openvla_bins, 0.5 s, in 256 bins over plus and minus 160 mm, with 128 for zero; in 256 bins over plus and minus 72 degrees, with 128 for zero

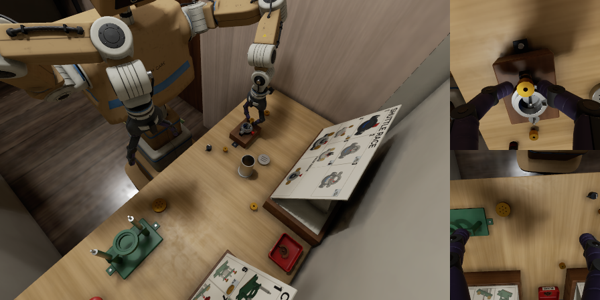R -200 -12 640, -6 53 85, 71 -57 41, 126, tips 0 -74 146, 0 74 147. L 117 -133 975, -6 53 84, 65 66 -37, 27, tips 0 22 146, 0 -21 147. Base. Camera 832, 6 -53 -85

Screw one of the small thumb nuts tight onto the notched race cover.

127 128 128 128 128 128 255 128 128 128 128 128 128 128 128 128 134 72 38 54 128 128 128 128 128 128 128 128 128
